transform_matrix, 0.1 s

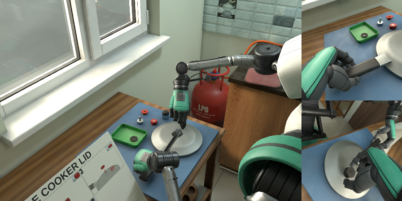R 515 -102 69, 0 -1 -100, -54 84 -1, 22, tips 15 21 124, 15 73 125, 6 43 74, -10 40 66, -22 40 59. L 477 145 45, 8 -40 -91, -99 -12 -4, 26, tips 15 -25 124, 21 -66 126, 4 -66 125, -12 -65 122, -28 -64 109. Base. Camera -2 690 819, 54 -62 -56, -76 -64 -3
right matrix: -0.843 -0.539 0.002 0.515 -0.539 0.842 -0.015 -0.102 0.006 -0.013 -1.000 0.069; gripper: 0.022; thumb: 0.015 0.021 0.124; index: 0.015 0.073 0.125; middle: 0.006 0.043 0.074; ring: -0.010 0.040 0.066; little: -0.022 0.040 0.059
left matrix: 0.095 -0.992 0.084 0.477 -0.907 -0.121 -0.404 0.145 0.411 -0.038 -0.911 0.045; gripper: 0.026; thumb: 0.015 -0.025 0.124; index: 0.021 -0.066 0.126; middle: 0.004 -0.066 0.125; ring: -0.012 -0.065 0.122; little: -0.028 -0.064 0.109
base: 0.000 0.000 0.000

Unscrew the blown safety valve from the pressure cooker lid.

right matrix: -0.997 -0.071 0.002 0.513 -0.071 0.997 -0.005 -0.102 -0.001 -0.006 -1.000 0.070; middle: 0.006 0.044 0.074; little: -0.021 0.040 0.059
left matrix: 0.097 -0.992 0.086 0.477 -0.907 -0.123 -0.403 0.145 0.410 -0.039 -0.911 0.044; gripper: 0.011; thumb: 0.015 -0.056 0.113; index: 0.021 -0.050 0.120; middle: 0.004 -0.058 0.122; ring: -0.012 -0.061 0.120; little: -0.027 -0.061 0.109
